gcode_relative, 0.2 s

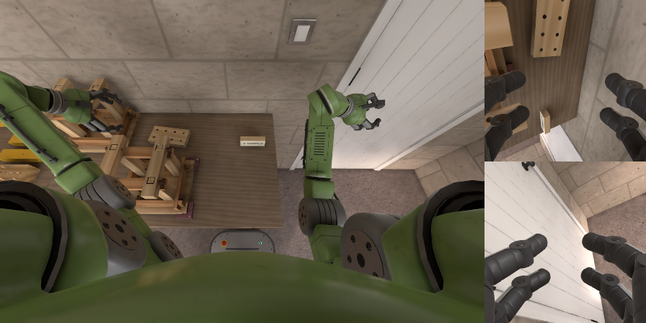R 513 -442 350, 22 -88 -43, -87 3 -50, 30, tips 18 -23 147, 18 23 146, -18 23 147, -18 -23 146. L 513 437 351, 50 -25 -83, 86 2 51, 70, tips 18 43 147, 18 -43 147, -18 -43 147, -18 43 147. Base. Head 0 63. Camera 96 0 815, 45 0 -89, 0 -100 0

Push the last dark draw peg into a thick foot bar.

T1 G91 G1 X0.0 Y-3.6 Z-1.4 A0.2 B0.1 C0.0 S30.2
T2 G91 G1 X0.0 Y-3.6 Z1.4 A0.2 B0.0 C0.0 S70.0
M100 (base) 0.0 15.5 0.0
